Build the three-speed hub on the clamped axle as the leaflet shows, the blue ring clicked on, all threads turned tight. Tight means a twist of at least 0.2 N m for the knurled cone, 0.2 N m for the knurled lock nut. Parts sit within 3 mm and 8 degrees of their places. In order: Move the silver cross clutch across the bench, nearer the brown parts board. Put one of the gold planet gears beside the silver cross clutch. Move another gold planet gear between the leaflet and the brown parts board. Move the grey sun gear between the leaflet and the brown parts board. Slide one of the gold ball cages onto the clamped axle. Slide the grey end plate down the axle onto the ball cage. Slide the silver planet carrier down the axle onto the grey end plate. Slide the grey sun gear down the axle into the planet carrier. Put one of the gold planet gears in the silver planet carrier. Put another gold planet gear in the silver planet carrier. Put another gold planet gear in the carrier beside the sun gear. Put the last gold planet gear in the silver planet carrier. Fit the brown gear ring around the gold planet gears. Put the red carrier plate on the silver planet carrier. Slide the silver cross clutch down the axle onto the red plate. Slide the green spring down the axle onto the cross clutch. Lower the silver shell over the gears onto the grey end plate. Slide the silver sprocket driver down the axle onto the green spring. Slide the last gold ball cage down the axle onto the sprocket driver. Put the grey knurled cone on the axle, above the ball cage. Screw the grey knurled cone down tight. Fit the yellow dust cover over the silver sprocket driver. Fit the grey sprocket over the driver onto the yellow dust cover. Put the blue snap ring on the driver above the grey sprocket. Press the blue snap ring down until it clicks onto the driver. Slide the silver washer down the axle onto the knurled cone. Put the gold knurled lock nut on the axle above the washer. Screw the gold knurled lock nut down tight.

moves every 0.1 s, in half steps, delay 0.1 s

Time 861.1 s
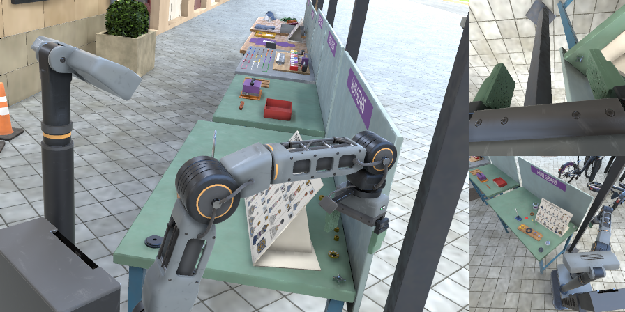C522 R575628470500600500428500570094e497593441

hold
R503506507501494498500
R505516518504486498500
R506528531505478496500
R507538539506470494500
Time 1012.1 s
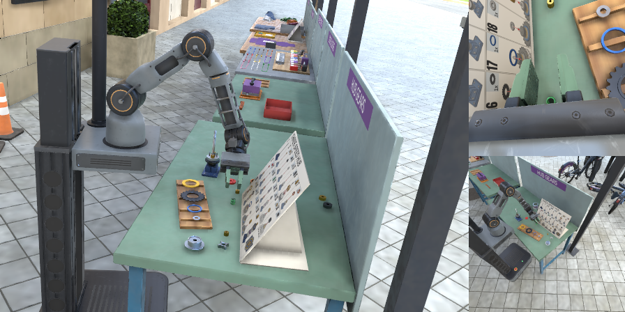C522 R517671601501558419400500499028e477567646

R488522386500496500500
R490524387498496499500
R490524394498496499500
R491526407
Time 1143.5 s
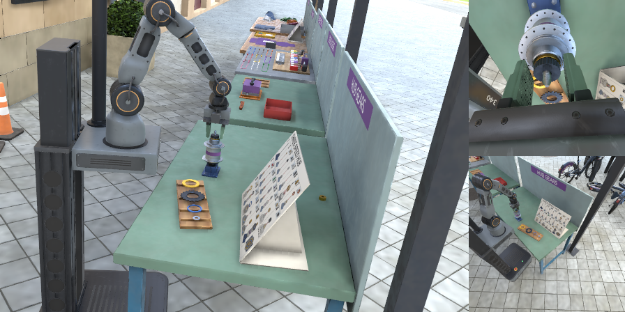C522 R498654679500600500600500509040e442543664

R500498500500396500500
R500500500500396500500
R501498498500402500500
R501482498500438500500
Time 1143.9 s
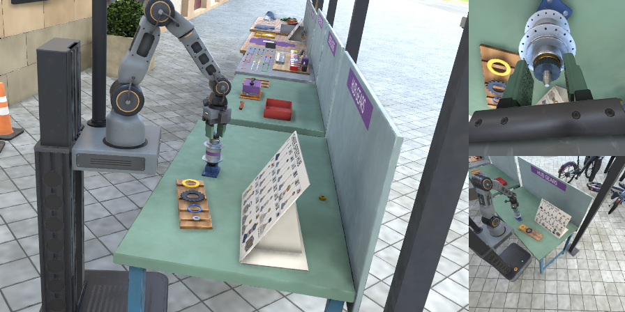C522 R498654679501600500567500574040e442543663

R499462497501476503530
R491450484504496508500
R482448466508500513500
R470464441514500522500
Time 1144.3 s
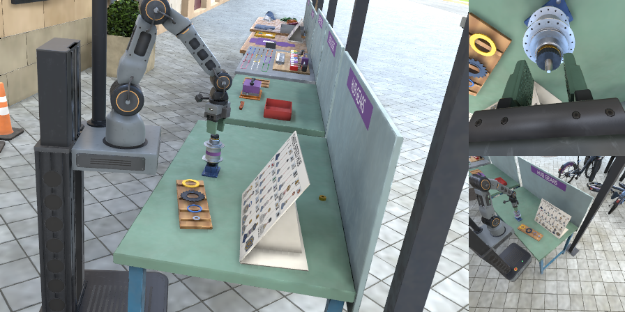C522 R497646677497600502552500586040e435541661

R462488424517500528500
R461514423519500532500
R462532431521500533500
R467546442520500535500
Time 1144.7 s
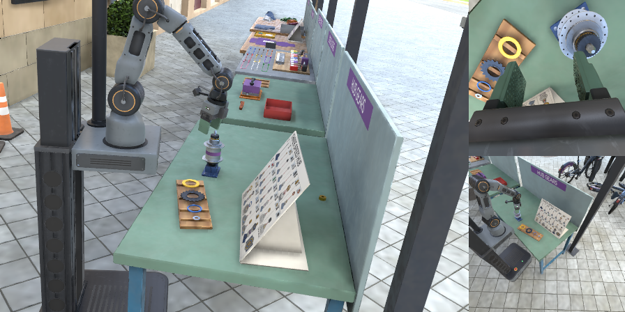C522 R490645662478596514552499586070e439542656

R473556448518500534500
R475562454519500532500
R476564457519500532500
R476568460519500532500
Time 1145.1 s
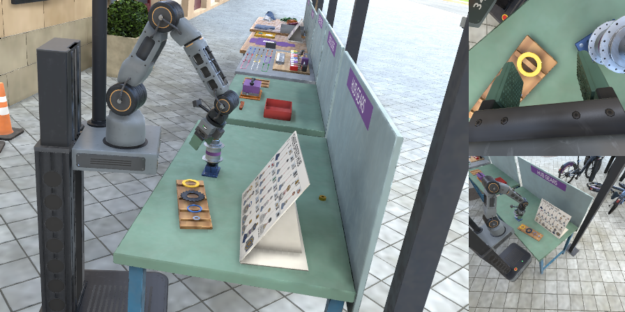C522 R484657651455585528552499586070e457550648

R478572461519500532500
R479572464517500528500
R482566469513500523500
R490554479507500514500
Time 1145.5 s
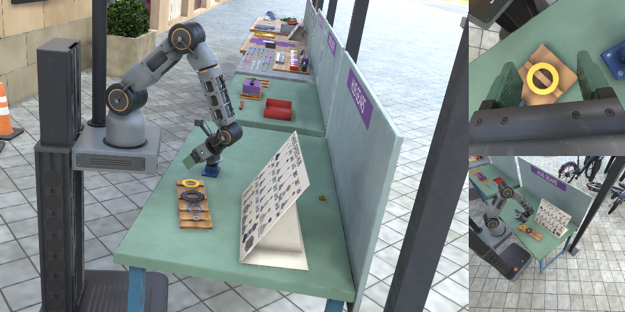C522 R480671643438569538552500585070e473565637

R495540489503500507500
R498522496
R498506499500500500500
hold
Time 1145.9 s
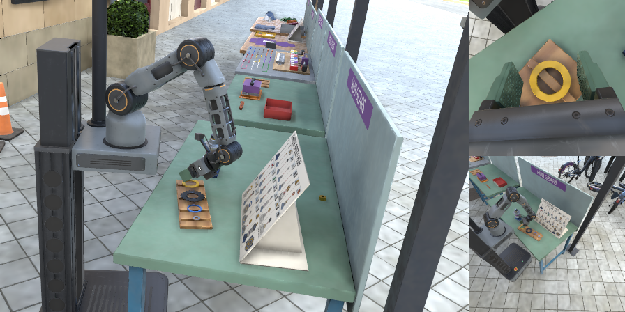C522 R479679641435565540552500585070e477570634

hold
R501512498
R502524497
R499528497
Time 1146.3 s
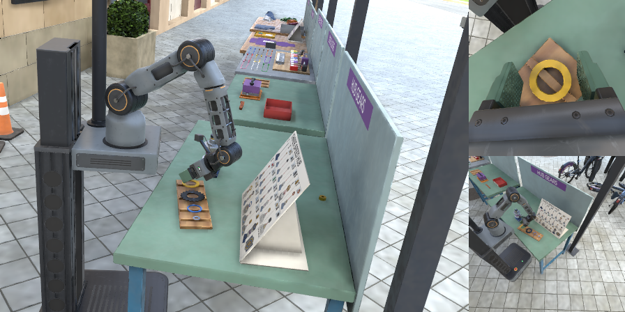C522 R479681641435564540552500585070e478572634

R498522499
R500514500
hold
hold
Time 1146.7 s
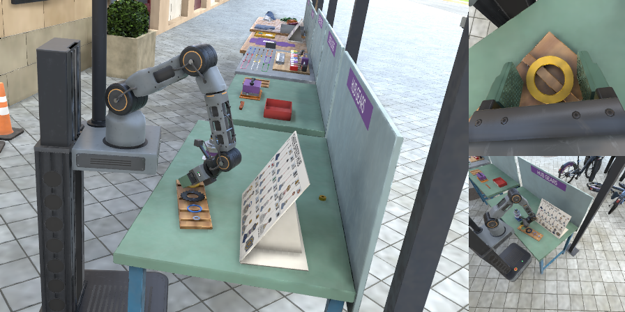C522 R479684641435564540552500585070e479574633

R500498500500500500495
hold
R500500500
hold
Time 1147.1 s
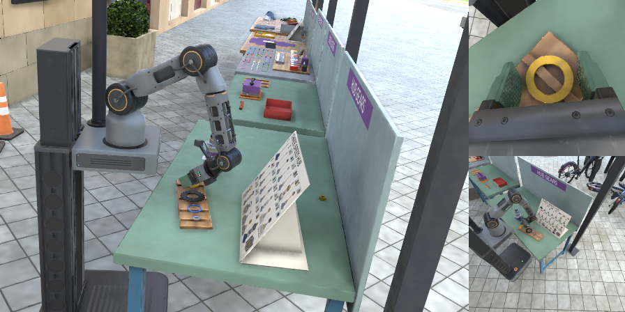C522 R479684641435564540552500585066e479574633

R500500500500500500495
R500500500
R500500500500500500495
hold
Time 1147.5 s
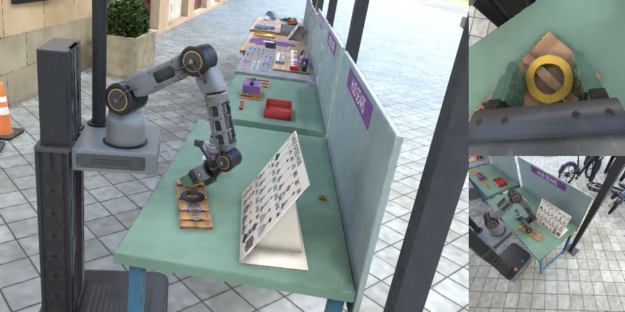C522 R479684641435564540552500585059e479574633

hold
hold
R499484502500500500495
R502464504
R505444511
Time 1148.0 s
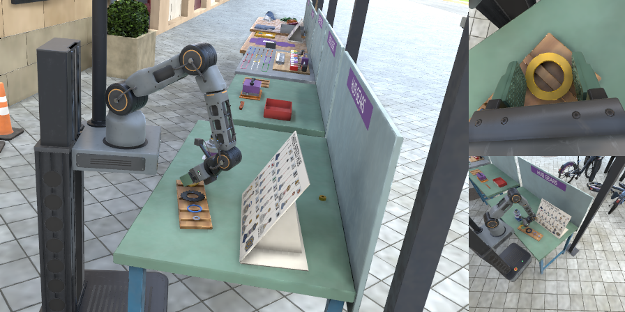C522 R479681641435565540552500585059e478571634

R508430517
R513418528
R517410538
R520408545
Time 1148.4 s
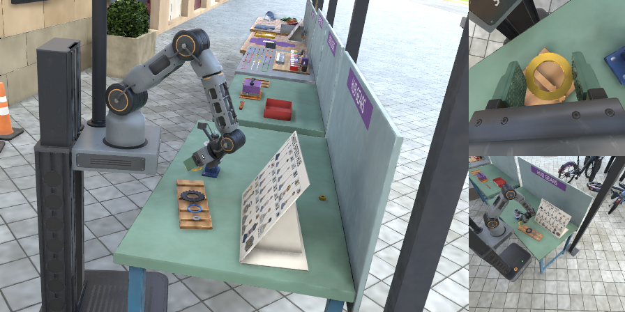C522 R481664647435565539552500585059e470561641

R522410549
R525414553
R527420560
R533432568
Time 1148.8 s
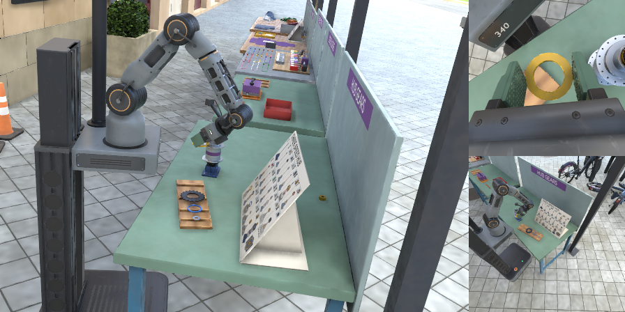C522 R486646658435565539552500586059e461552649

R538446576
R542470584
R539496585
R530524566
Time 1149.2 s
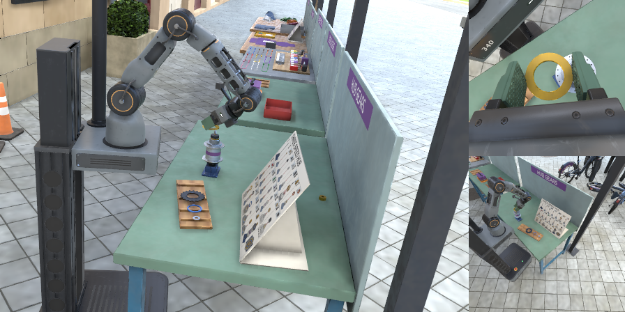C522 R494639674434565539552500586059e462552656

R521542543
R511544519
R504536505
R500520500
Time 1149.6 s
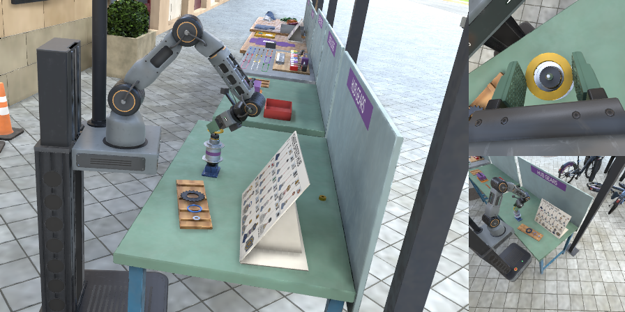C522 R497647680435564540552500585059e468557658

hold
hold
hold
R500516500
R500530500501500498500
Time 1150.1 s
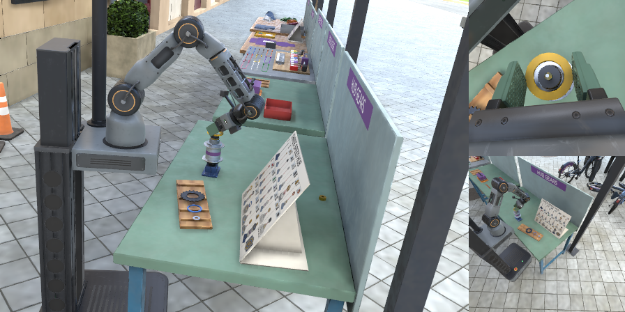C522 R497648680435564540552500585059e469557658

R500530500
R500522500
R500518500
R500516500
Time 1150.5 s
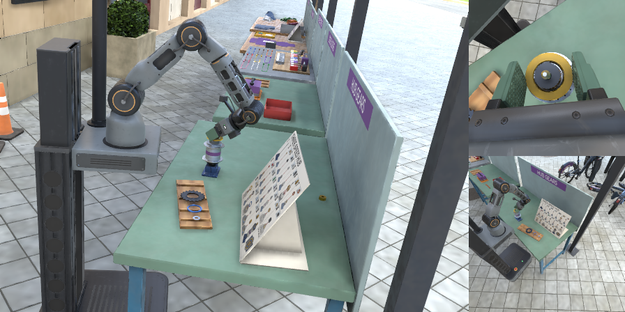C522 R497654680435565540552499585059e472560658

R500514500
R500514500
hold
hold
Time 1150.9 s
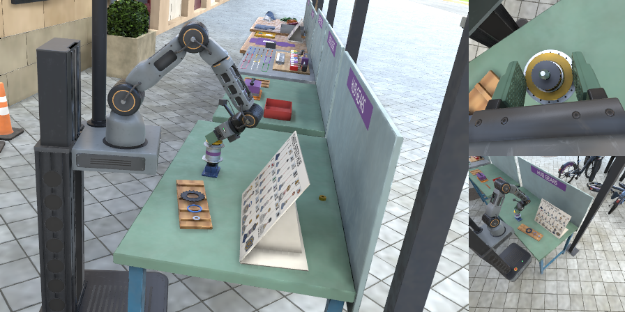C522 R497657680435565540552499585059e473561658

R500500500
hold
R500500500500500500513
hold
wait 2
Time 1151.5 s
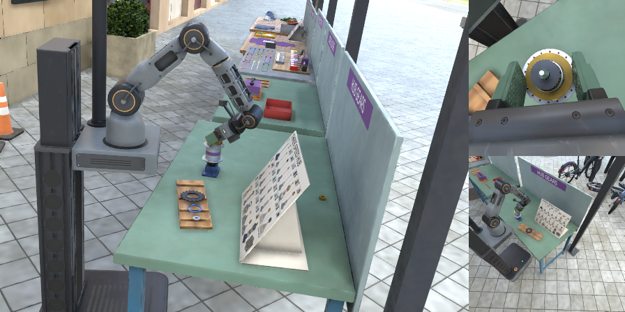C522 R497657680435565540552499585061e473561658

hold
hold
R501498498
R512488493
R523474484500500500520
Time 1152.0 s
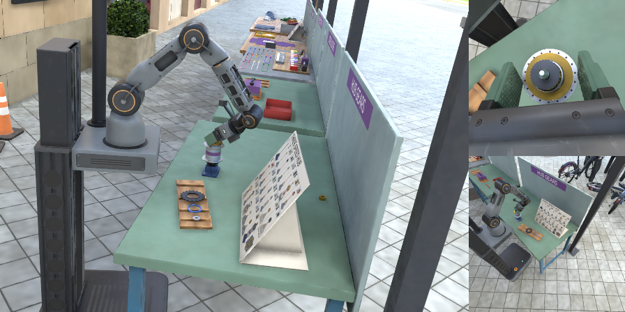C522 R497657680435565540552499585072e473561658

R531462468
R530458453
R508476428
R481498407
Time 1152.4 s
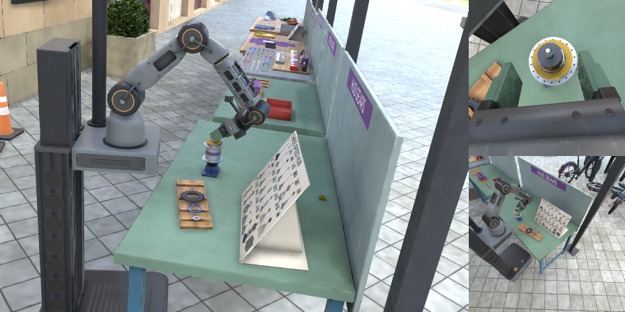C522 R503649673435565540552499585082e472560654

R463514398
R459522400
R460532403
R460540403
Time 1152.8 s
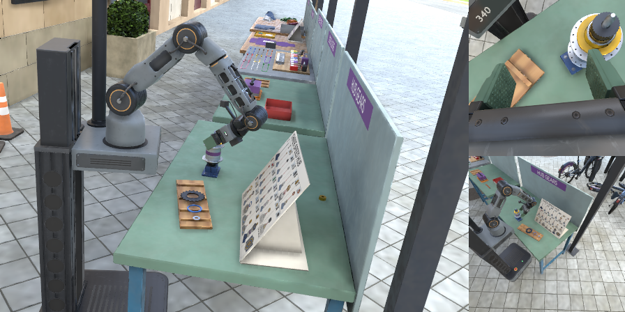C522 R496652652435565541552499585092e470560643

R460548405
R461554408
R463560412
R465562416
